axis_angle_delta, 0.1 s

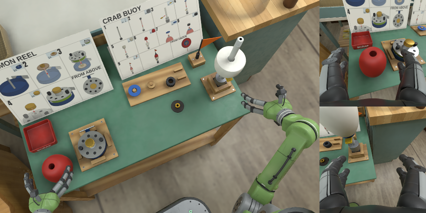R 427 -524 171, 74 -19 -64, -25 -97 0, 124, tips 18 -70 146, 18 70 146, -18 70 146, -18 -70 147. L 554 312 120, 82 -28 -50, -32 -95 -1, 126, tips 18 74 147, 18 -74 147, -18 -74 147, -18 74 147. Camera 281 -1 1157, 28 -16 -95, -48 -88 0

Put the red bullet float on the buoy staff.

right position: 0.0 0.0 0.0; rotation: -0.60 0.71 -0.37 0.1; thumb: 0.0 0.0 0.0; index: 0.0 0.1 0.0; ring: 0.0 0.0 0.0
left position: 0.8 -0.4 -1.9; rotation: 0.58 0.62 0.53 0.1; index: 0.0 0.0 0.0; middle: 0.0 0.0 0.0; ring: 0.0 0.0 0.0
